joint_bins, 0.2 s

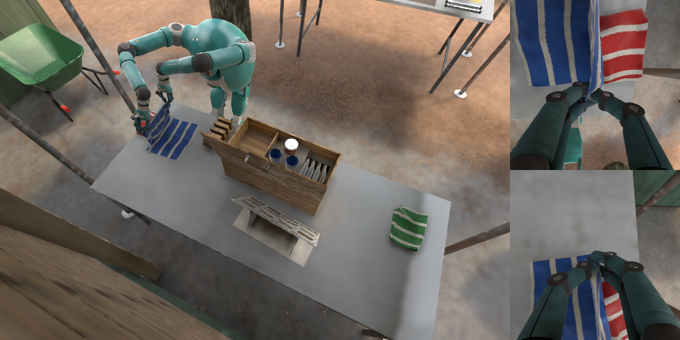R joints 113 53 -91 86 72 -69 153, 665 -161 179, 47 -12 -88, -1 -99 13, 0, tips 0 -2 146, 12 3 146, -12 4 147. L joints 136 18 -99 92 -80 58 10, 414 -166 173, 20 -14 -97, -2 -99 14, 0, tips 0 2 144, 12 -4 147, -12 -2 147. Torso joints 424. Base. Camera 1235 861 1382, -43 -23 -87, -42 91 -3

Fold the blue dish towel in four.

126 116 123 121 123 127 135 1 128 128 128 128 128 128 128 128 128 125 133 120 139 119 116 135 0 128 128 128 128 128 128 128 128 128 128 128 128 128
